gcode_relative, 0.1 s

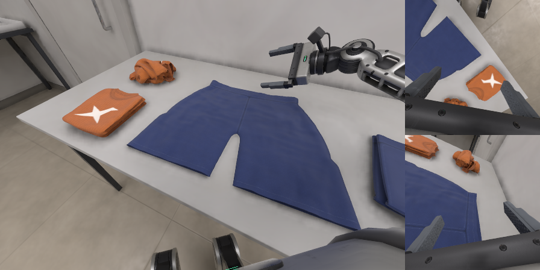R 570 -346 956, 70 60 -40, 70 -43 57, 110. L 426 96 1201, 0 0 -100, 0 100 0, 110. Base. Head -12 48. Camera 117 -16 1187, 65 -14 -74, -21 -98 0

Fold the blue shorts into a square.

T1 G91 G1 X13.7 Y19.9 Z-7.2 A-4.6 B-1.5 C2.8 S110.0
